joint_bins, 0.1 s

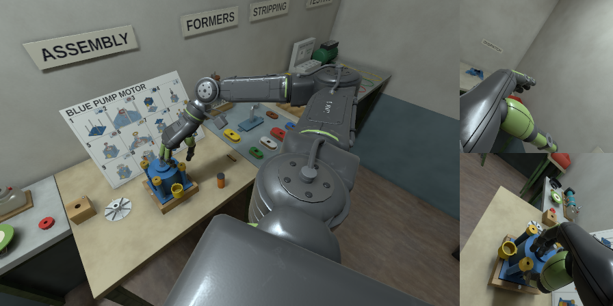R joints 92 97 -101 111 119 -53 -54, 365 -383 982, 5 5 -100, 57 82 7, 32, tips 16 23 124, 24 71 125, 6 70 125, -10 41 63, -21 39 59. L joints 13 109 26 137 43 -73 150, 432 334 1412, 95 -26 -16, -30 -91 -29, 96, tips 15 12 123, 21 -106 124, 4 -106 125, -13 -107 122, -28 -104 102. Torso joints 458. Base. Head -65 45. Camera 55 -74 1429, 30 -64 -71, -91 -43 0

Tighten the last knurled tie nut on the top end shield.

128 128 128 128 128 128 128 84 128 128 128 128 128 128 128 128 128 128 128 128 128 128 128 128 128 128 128 128 128 128 255 128 128 128 128 128 128 128 128 128 128 128 128 128 128 128 128 128 128 128 128 128
